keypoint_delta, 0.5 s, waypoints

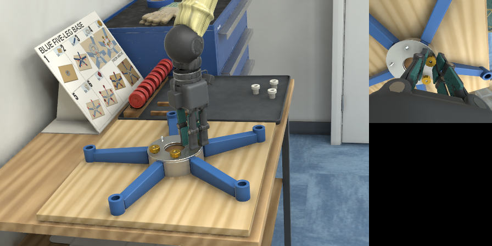R -34 565 1141, 0 100 -1, 55 -1 -84, 22. Base. Camera 657, -4 42 91, 99 10 0

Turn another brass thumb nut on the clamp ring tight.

R499499500535499484466500520 B500500500
